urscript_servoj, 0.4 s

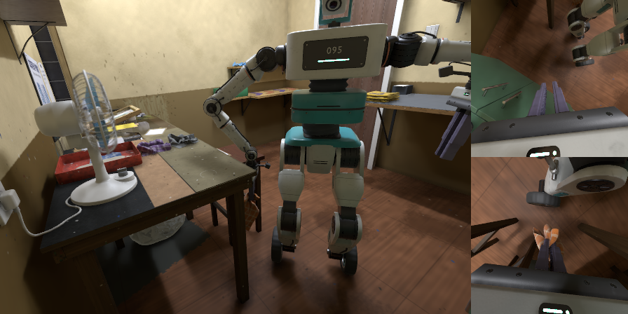R joints 5 58 -102 95 -8 -39 14, 24 -335 456, 0 -2 -100, 100 -3 1, 5. L joints 69 74 -68 122 93 -85 -44, 371 277 883, 2 -20 -98, -100 2 -2, 16. Torso joints 322. Base. Camera 1054 -99 1134, -88 -27 -38, -27 96 -6
servoj([0.0953, 1.0091, -1.7837, 1.6609, -0.1408, -0.6749, 0.2527]) # right
rq_move(245) # right
servoj([1.2010, 1.2954, -1.1907, 2.1376, 1.6264, -1.4834, -0.7761]) # left
rq_move(222) # left
set_torso([0.322])
set_base([0.000, 0.000, 0.0000])

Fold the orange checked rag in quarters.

servoj([0.1031, 1.0865, -1.7898, 1.7702, -0.1500, -0.6861, 0.2213]) # right
rq_move(246) # right
